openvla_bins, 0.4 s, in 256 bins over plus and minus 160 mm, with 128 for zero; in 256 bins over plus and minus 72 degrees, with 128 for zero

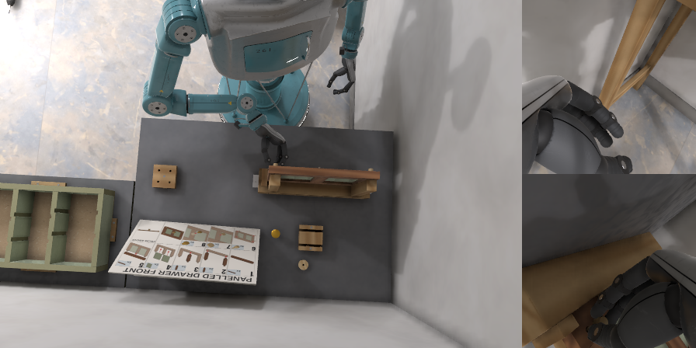R 43 -30 1393, 0 99 -11, 94 4 35, 5, tips 16 35 124, 24 55 125, 6 57 125. L 291 -347 1678, -65 54 53, -73 -62 -28, 20, tips 15 -29 124, 23 -64 125, 6 -64 125. Base. Camera 2244, 0 -12 -99

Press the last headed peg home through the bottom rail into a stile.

127 136 128 128 128 128 0 128 128 128 128 128 128 128 128 128 128 128 128 128 128 128 54 128 128 128 128 128 128 128 128 128 128 128 128
